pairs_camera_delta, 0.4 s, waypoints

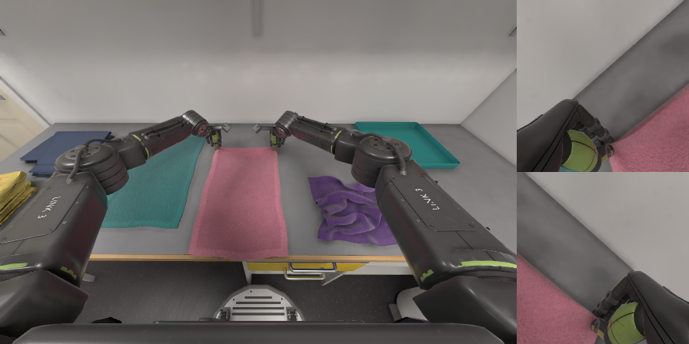R 68 -120 785, -2 62 79, -10 -78 61, 0, tips 16 33 124, 21 48 125, 4 49 126, -13 47 122, -28 49 109. L -184 -123 784, 1 61 79, -10 79 -61, 0, tips 16 -37 124, 22 -50 125, 4 -49 126, -12 -47 122, -27 -50 110. Base. Head 0 49. Camera 1346, 0 -66 -75

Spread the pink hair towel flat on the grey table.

R: position x=+0 y=+3 z=+10 rotation rx=-0.5 ry=+0.0 rz=+0.0 grip=-1 thumb thumb_x=+6 thumb_y=+44 thumb_z=-25 index index_x=-3 index_y=-25 index_z=-14 middle middle_x=+1 middle_y=-14 middle_z=-8 little little_x=+0 little_y=+1 little_z=+0 | L: position x=-1 y=+4 z=+10 rotation rx=-0.7 ry=-0.4 rz=-0.2 thumb thumb_x=+6 thumb_y=-43 thumb_z=-26 index index_x=-4 index_y=+26 index_z=-14 middle middle_x=+1 middle_y=+15 middle_z=-9 ring ring_x=+0 ring_y=-1 ring_z=+0 little little_x=+0 little_y=+0 little_z=+0 | head pan=+0.1 tilt=+0.0
